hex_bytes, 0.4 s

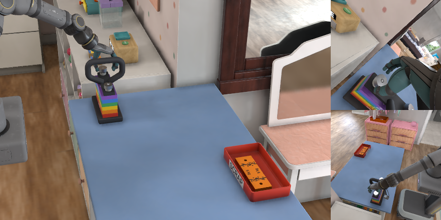R -208 932 1829, 0 100 0, 97 0 25, 47, tips 12 8 104, 20 69 105, 5 68 105. Base. Camera 1081, 1 52 85, 100 -2 0

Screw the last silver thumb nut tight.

86B83C80780080080096780D822808800800800800800800800800800
